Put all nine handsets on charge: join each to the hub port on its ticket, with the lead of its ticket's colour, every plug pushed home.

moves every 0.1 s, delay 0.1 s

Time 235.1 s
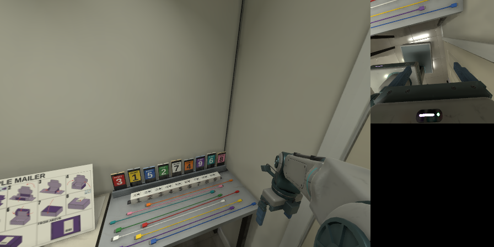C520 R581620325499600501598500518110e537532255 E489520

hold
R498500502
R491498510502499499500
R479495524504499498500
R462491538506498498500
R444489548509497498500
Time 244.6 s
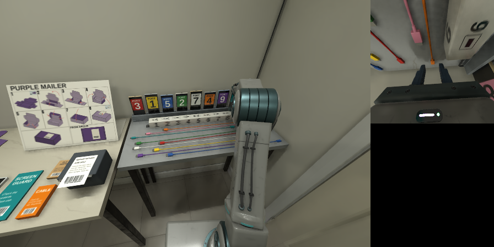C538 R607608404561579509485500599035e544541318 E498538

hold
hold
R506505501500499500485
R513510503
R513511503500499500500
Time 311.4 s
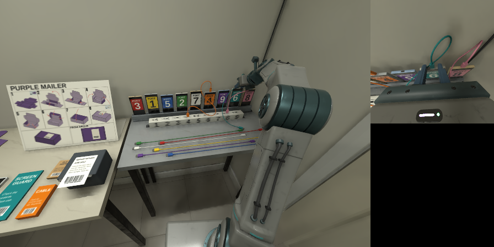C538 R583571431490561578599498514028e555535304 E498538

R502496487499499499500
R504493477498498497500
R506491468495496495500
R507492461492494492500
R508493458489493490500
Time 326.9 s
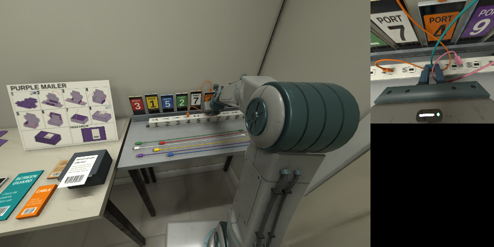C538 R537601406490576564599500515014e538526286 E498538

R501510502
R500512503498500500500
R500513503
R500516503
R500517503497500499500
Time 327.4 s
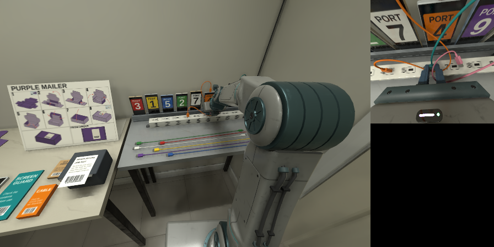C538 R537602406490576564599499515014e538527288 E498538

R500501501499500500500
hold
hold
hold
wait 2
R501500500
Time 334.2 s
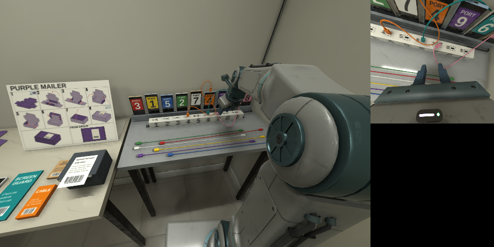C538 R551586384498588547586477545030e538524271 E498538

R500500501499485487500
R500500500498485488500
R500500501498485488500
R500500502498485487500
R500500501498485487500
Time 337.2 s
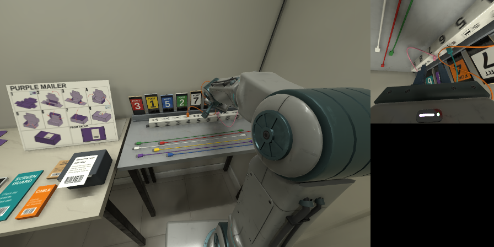C538 R548591396532573560417491555030e536525277 E498538

R502510516499489491500
R504511515500492494500
R505511514500496497500
R503507509500498499500
hold
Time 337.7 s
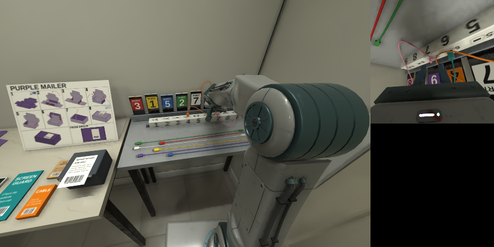C538 R549596403531571563410500544030e536526283 E498538

hold
hold
hold
R501500500501502502490
R502500500502503505500
R503500500504504509500
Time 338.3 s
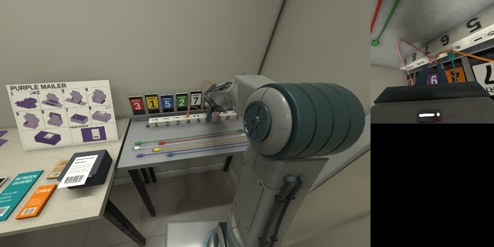C538 R550596403530571564411496546020e536526283 E498538

R504500500505504511500
R504500500505506514500
R505500500506507515500
R505500500506507516500
R505501499506506516500
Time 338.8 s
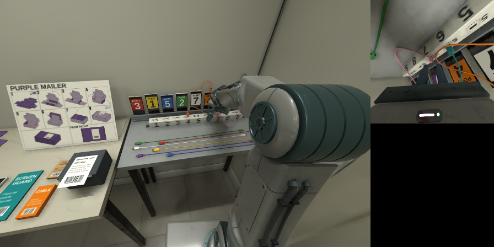C538 R552596403520570568420471553020e538525281 E498538

R504500500506506514500
R504499500505505512500
R503500500503504509500
R502500500502503506500
R500500500502501503500
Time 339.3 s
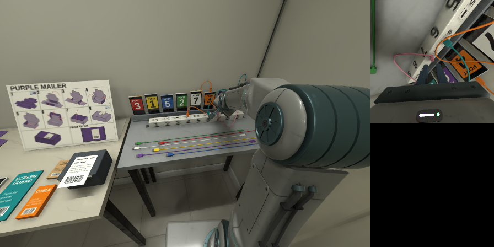C538 R554596403512568572432453556020e539525279 E498538

hold
hold
hold
R499504502500500502495
R499507503501500505500
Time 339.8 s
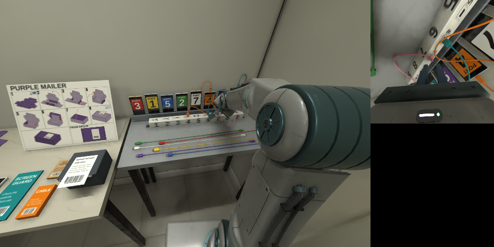C538 R553596403511567573433451555015e539525280 E498538

R499509504502500506500
R499508504503500505500
R499507504
R499506504
R498505503
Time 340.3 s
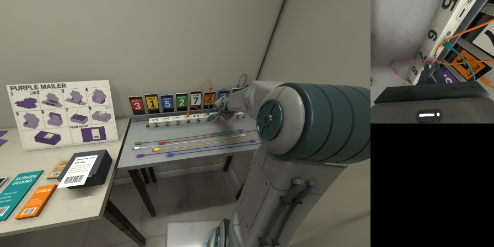C538 R553600406507566575436445554015e541526282 E498538

R497504502
R498502500
R498501500
hold
hold
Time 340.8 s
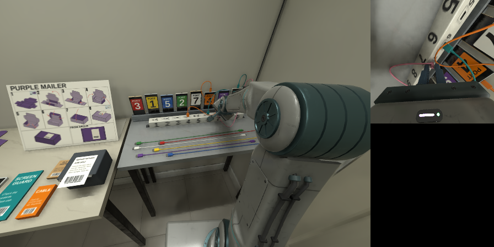C538 R552601406507566575436445554015e540526283 E498538

hold
R500501500500500500485
hold
hold
hold
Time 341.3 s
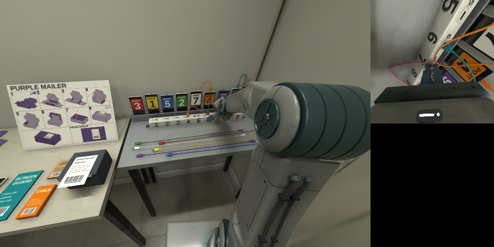C538 R552601406507565575436445554007e540526283 E498538

hold
hold
R501498498497500502500
R502494496495501504500
R503491495494501506500
R503491494492501507500
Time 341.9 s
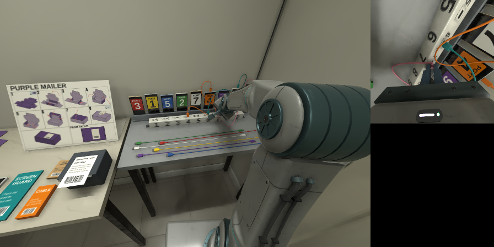C538 R552599404504569572439445557007e541526282 E498538

R505491494490502509500
R506491494488502510500
R507493494488502510500
R507494494488502510500
R507494495488502511500
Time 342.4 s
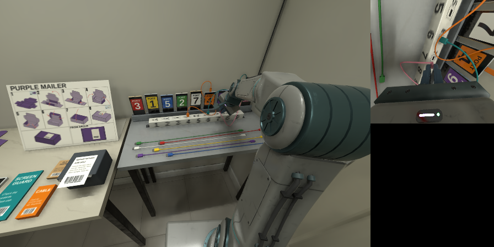C538 R555595401494582557450448569007e544526284 E498538

R508495495487502511500
R508497496487502511500
R508497496488503510500
R508498497488503510500
R508498496488502510500
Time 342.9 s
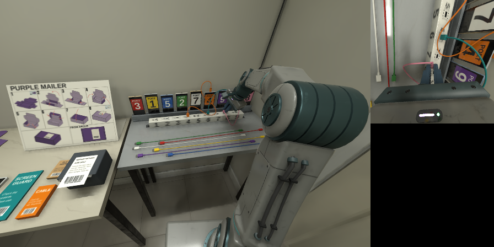C538 R559593399480590539462456582007e549529292 E498538

R509499497488502511500
R508498497488502511500
R508498497487502511500
R508499497487502511500
R508500498488502511500
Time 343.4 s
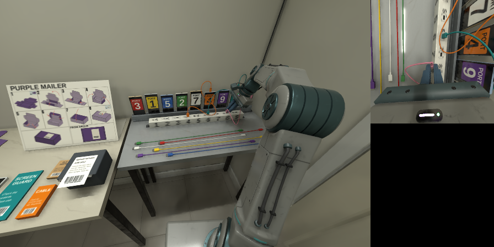C538 R563592397463591520473469591007e557535303 E498538

R508500499488502510500
R507500500488502510500
R508501502488502511500
R508503505488502511500
R507505510488502510500
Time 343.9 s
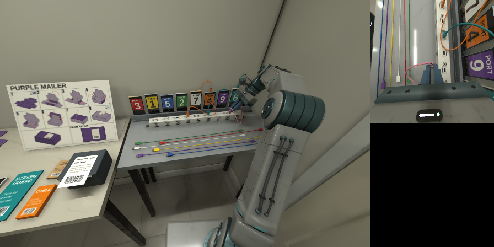C538 R567593398447585504481484597007e565544315 E498538

R504508516490502509500
R502509521492502507500
R500508522495501505500
R499505519497501502500
R499503511499500501500
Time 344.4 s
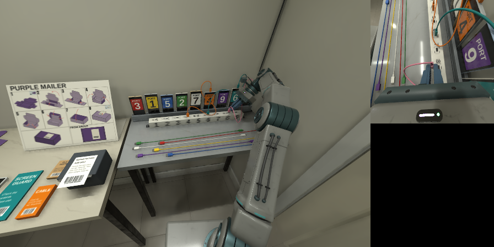C538 R568596408439579494485495599007e571561330 E498538

R499501504
hold
hold
hold
R500501501
R500502503
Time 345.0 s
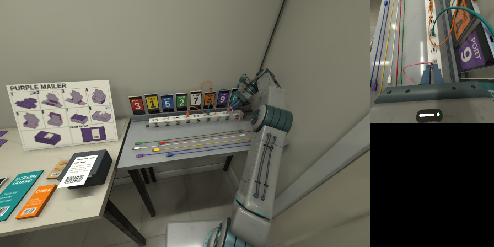C538 R568597409439579494484495599007e571563332 E498538

R499503504500501500500
R499502503
R499502502
R500503503501500499500
R500504502
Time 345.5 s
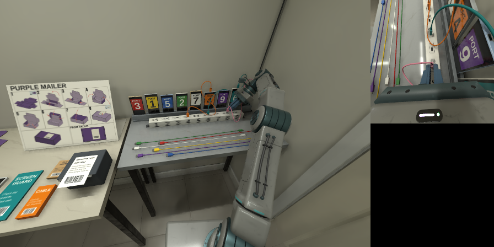C538 R568598410439579495485494599007e571564332 E498538

R500505501
R499506500
R499507500
R499507500500500499500
R498509500
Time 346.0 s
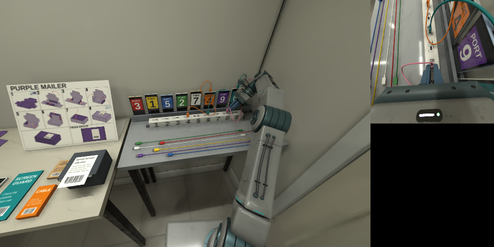C538 R568600411439579496485493599007e571563332 E498538

R498510500499500498500
R498512500
R497514500
R497515500499500498500
R500500500500500499500
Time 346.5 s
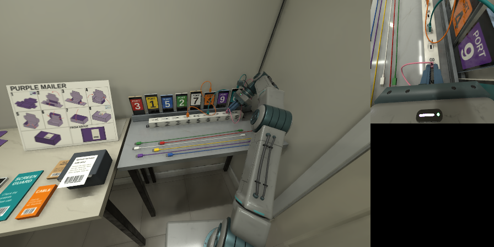C538 R567601411440580497485493599007e571562332 E498538

hold
hold
hold
hold
hold
R500500500499500499500
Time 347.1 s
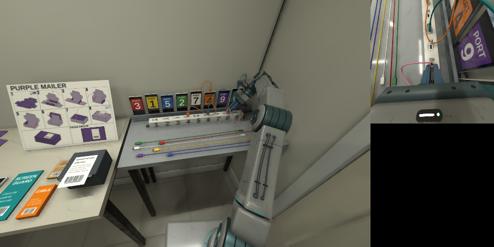C538 R568601410441580496485493599007e571562331 E498538

R501500500
hold
hold
R501500500500500500515
hold
hold
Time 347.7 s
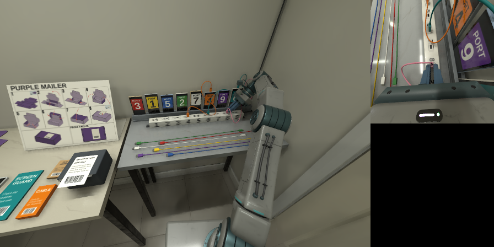C538 R568601410441580495485495599007e571563332 E498538

hold
hold
hold
hold
hold
R500498500
